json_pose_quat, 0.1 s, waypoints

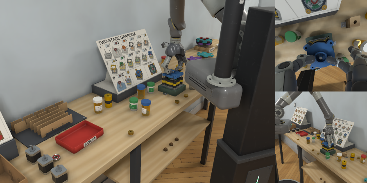R 553 9 120, 0 -1 -100, 31 -95 1, 32, tips 0 -30 158, 30 95 176, 0 26 160, -30 95 176. Base. Camera -662 644 647, 85 -29 -44, -32 -95 1
{"arm": {"position": [0.553, 0.009, 0.120], "rotation": [0.005, 0.988, 0.157, 0.000], "gripper": 0.032, "thumb": [0.000, -0.030, 0.158], "index": [0.030, 0.095, 0.176], "middle": [0.000, 0.026, 0.160], "ring": [-0.030, 0.095, 0.176]}, "base": [0.000, 0.000, 0.000]}

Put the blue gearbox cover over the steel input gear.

{"arm": {"position": [0.553, 0.009, 0.115], "rotation": [0.002, 0.987, 0.161, 0.004], "gripper": 0.018, "thumb": [0.000, -0.021, 0.154], "middle": [0.000, 0.014, 0.155]}}
